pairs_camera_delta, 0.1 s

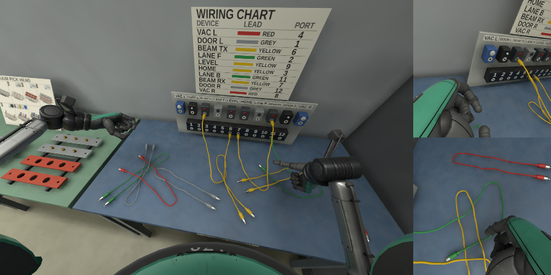R 298 123 514, -37 6 93, 79 55 28, 71, tips 16 -11 123, 15 105 124, 6 43 74, -10 40 66, -22 40 59. L -291 -18 545, 73 60 31, -24 66 -71, 11, tips 17 -28 106, 17 -66 108, 6 -43 74, -10 -40 66, -22 -39 60. Base. Head 0 45. Camera 595, 0 -70 -72

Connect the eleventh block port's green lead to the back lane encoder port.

R: position x=+0 y=+1 z=+0 rotation rx=-0.2 ry=-0.2 rz=-0.5 grip=-2 thumb thumb_x=+0 thumb_y=+3 thumb_z=+0 index index_x=+0 index_y=-1 index_z=+1 middle middle_x=+0 middle_y=+0 middle_z=+1 ring ring_x=+0 ring_y=+0 ring_z=+0 little little_x=+0 little_y=+0 little_z=-1 | L: position x=+0 y=+0 z=+0 grip=+1 thumb thumb_x=+0 thumb_y=+1 thumb_z=+0 index index_x=+0 index_y=+0 index_z=+0 middle middle_x=+0 middle_y=+0 middle_z=+0 ring ring_x=+0 ring_y=+0 ring_z=+0 little little_x=+0 little_y=+0 little_z=+0 | base forward=+0 left=+0 turn_left=+0.0 | head pan=+0.0 tilt=-0.1
